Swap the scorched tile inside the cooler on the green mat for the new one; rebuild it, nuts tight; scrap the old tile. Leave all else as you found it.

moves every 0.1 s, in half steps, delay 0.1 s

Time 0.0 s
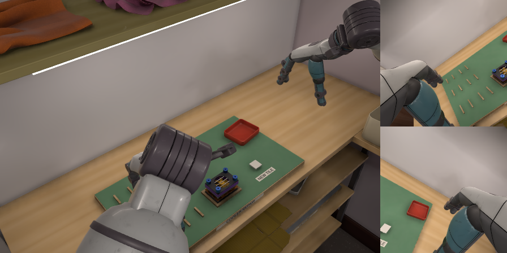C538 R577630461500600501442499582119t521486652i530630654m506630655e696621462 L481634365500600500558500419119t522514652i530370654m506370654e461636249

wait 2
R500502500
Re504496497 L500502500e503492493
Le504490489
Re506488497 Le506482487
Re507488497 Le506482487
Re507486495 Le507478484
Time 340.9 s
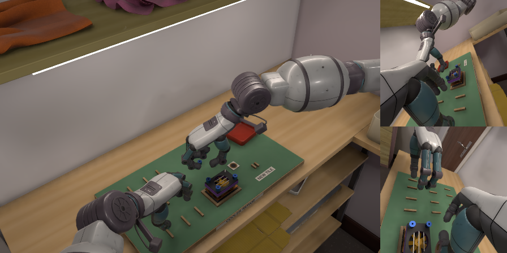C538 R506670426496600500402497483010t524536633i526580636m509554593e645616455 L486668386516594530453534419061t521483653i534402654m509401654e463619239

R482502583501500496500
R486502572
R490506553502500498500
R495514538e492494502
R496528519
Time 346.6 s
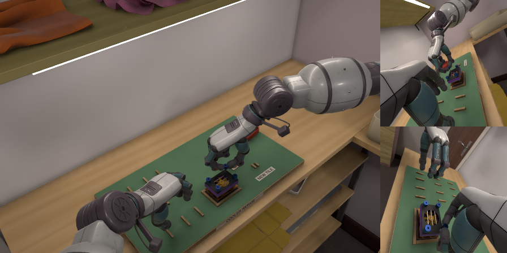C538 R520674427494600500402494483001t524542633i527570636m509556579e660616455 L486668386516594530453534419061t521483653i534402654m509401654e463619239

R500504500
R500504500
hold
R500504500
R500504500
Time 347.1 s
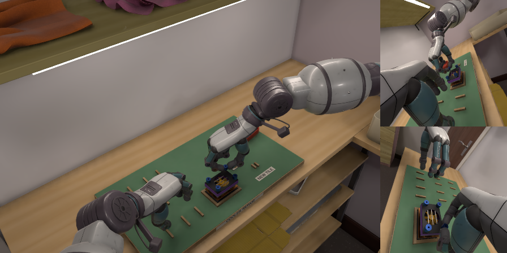C538 R520675427494600500402494483001t524542633i527570636m509556579e660616455 L486668386516594530453534419061t521483653i534402654m509401654e463619239

R500506500
hold
hold
hold
R500502500
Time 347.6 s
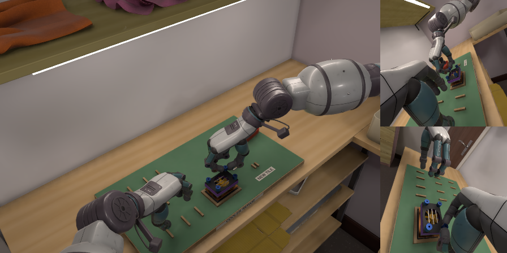C538 R520676427494600500402494483001t524542633i527570636m509556579e660617454 L486668386516594530453534419061t521483653i534402654m509401654e463619239

R500504500
R500506500
hold
hold
R502500500
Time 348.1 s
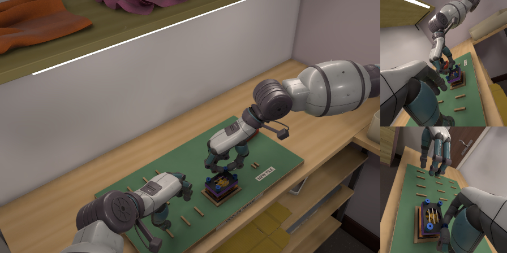C538 R520676427494600500402494483001t524542633i527571636m509556579e660617454 L486668386516594530453534419061t521483653i534402654m509401654e463619239

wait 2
R500500500
Rt501502500i501498499
Rt500501500i500499500
Rt500499500i500501500
hold
Rt500499500i500501500
Rt500498500i500501500
Rt500494500i499505499m500500501
Rt500493500i498510499m500499506
Rt500496500i499507499m500498509
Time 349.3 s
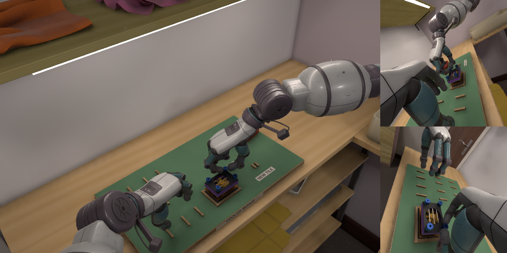C538 R520676427494600500402494483005t524539633i527573636m509556579e660617454 L486668386516594530453534419061t521483653i534402654m509401654e463619239

Rt501500500m500498509
Rt500502500m500500507
Ri500499500m500501505
Rm500501504
hold
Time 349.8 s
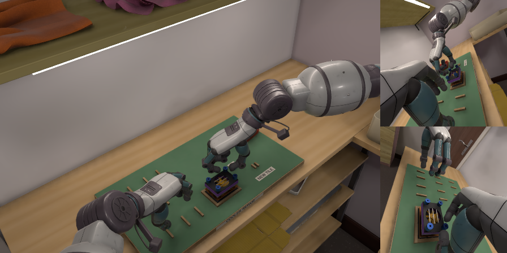C538 R520676427494600500402494483010t524536633i526580635m509554590e660617454 L486668386516594530453534419061t521483653i534402654m509401654e463619239

hold
Lt506497501i500495500m500499500
Lt535481499i502475498m500485503
Lt562453484i503451488m500453499
Lt562427463i503435472m498428484
Lt529415446i502451472m497431472
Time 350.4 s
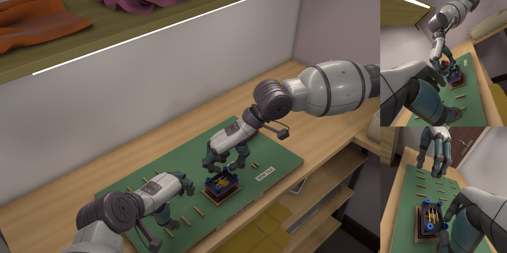C538 R520676427494600500402494483010t524537633i526580635m509554593e660617454 L486668386516594530453534419066t555467652i535377652m509383658e463619239

Lt493430450i501473480m497456473
Lt479459471i500489490
Lt489487490i498500500m500496496
Lt495506506i492527521m499527519
Lt492525515i488568535m499585524
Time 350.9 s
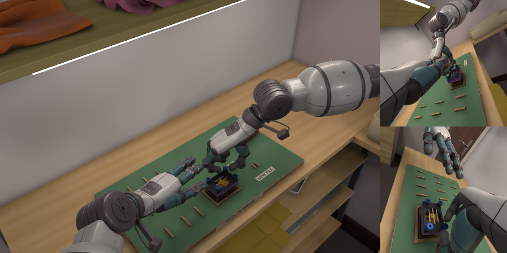C538 R520676427494600500402494483010t524537633i526580635m509554593e660617454 L486668386516594530453534419035t577375592i537326623m506313628e463619239

Lt479542516i491600526m501622486
Lt465553504i497589508m503601450
Lt463548494i501553496m503550446
Lt474532492i501517497
Lt487512494i500503499m501503491
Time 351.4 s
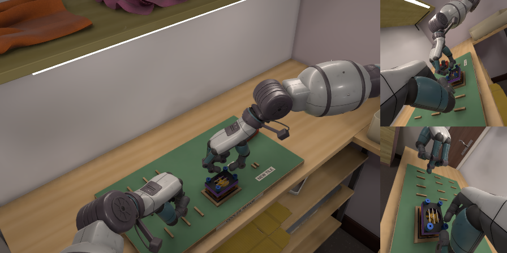C538 R520676427494600500402494483010t524537633i526580635m509554593e660617454 L486668386516594530453534419000t545429606i526436654m508444605e463619239

Lt496502497m500500494
R502490502 Lt498501499
R502470502 Lt498502499i500502500
R513456506497492507500 Lt498502498i500504499
R531462510491476518500 Li500503499
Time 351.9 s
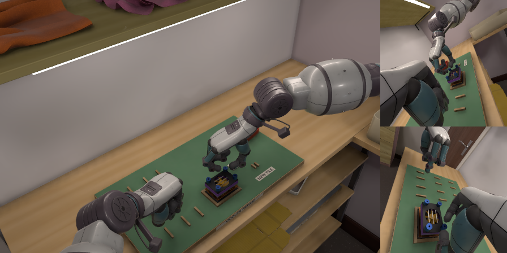C538 R520674427494600500402494483010t524537633i526580635m509554593e661616455 L486668386516594530453534419000t531444601i526439654m508445593e463619239

R547472519485466527500 L509498504504504497500i500500501
R552478525484462532500 L523496514507508495500
R552482527484462532500e570522472 L533494522511512492500i500501500
R550482527484462534500e558546464 L540492529512514489500i500501500
R552484525482460534500 L547492534516518487500
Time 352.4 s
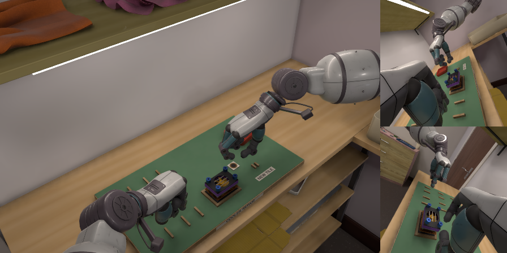C538 R530666430476596487413472459010t524537633i526580635m509554593e677614452 L490668389521592533450539423000t530446600i526440654m508445593e464622241

R550484525482462534500 L558494538517522484500
R534488518488474523500 L565488542521526482500e525564554
R514496509494488509500 L570486547522526479500e529568564
L568488548523526481500
L561494541519524484500
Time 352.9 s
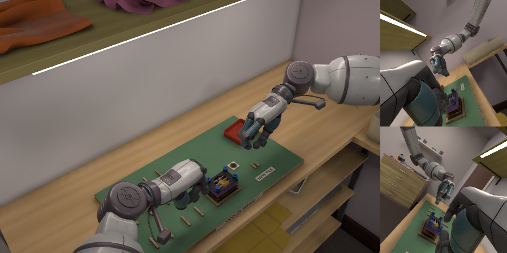C538 R539663434461587469434450444010t524537633i526580635m509554593e684623446 L505664399540582541443557441000t530446600i526440654m508445593e469636252

L538494527512514489500
L516498511
hold
hold
R500500498
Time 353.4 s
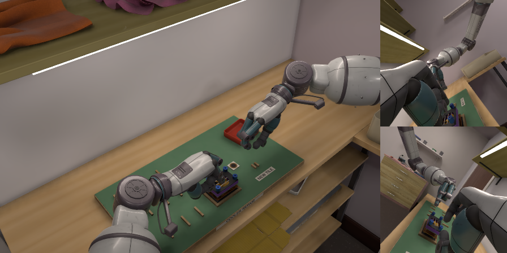C538 R539663434462587469433451444010t524537633i526580635m509554593e683623446 L514663405551575543442567453000t530446600i526440654m508445593e474646261

hold
Rt501500500i500501501
Rt516507503i499511504m499500507
Rt544527500i500546511m498513539
Rt557549486i502573500m496566562
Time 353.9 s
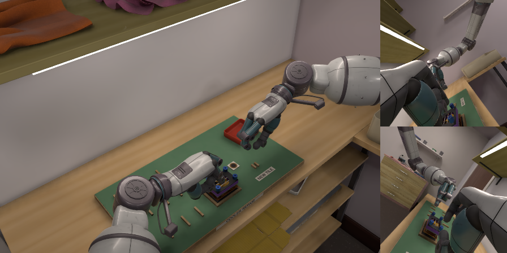C538 R538663434462587469433451444010t527537634i526582636m509554594e683623446 L514663405551575543442567453000t530446600i526440654m508445593e474646261

Rt546565468i508579482m498620535
Rt512567458i510553475m500621493
Rt491548467i510525482m501575470
Rt491523480i506504496m501517488
Rt491506498i503494505m500490508
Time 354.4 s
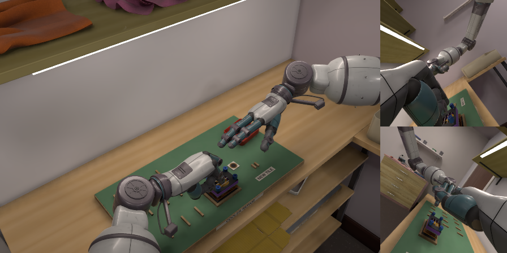C538 R538663434462587469433451444039t584619596i535674623m506683632e683623446 L514663405551575543442567453000t530446600i526440654m508445593e473645261

Rt494492512i502482516m500436527
Rt485482522i503477519m501383498
Rt475475522i503474518m501384448
Rt474479514m501428430
Rt481487506i501489506
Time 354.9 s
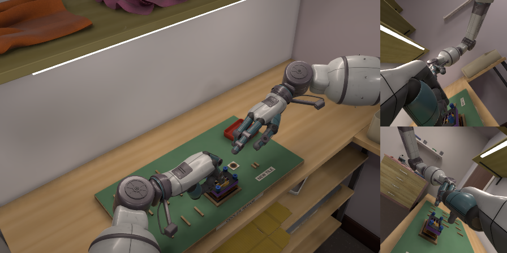C538 R538663434462587469433451444000t564610612i540651642m507569635e683623446 L514663405551575543442567453000t530446600i526440654m508445593e473645261

Rt491495501i500492504
Rt498497501m500500492
R498504500t500498500m500501494
R487524498502500498500m500501495 L500510500
R475548497t499499500 L500520500
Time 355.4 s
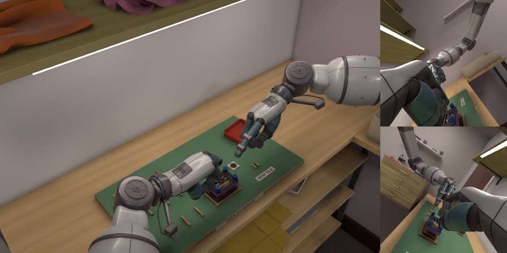C538 R538663434462587469433451444000t545597617i540637649m508549582e683623446 L514663405551575543442567453000t530446600i526440654m508445593e473645261

R466566494503500495500e461526499 L500520500
R465570497505500495500e461524497
R471562498e465522497
R481552498504500497500
R491542498
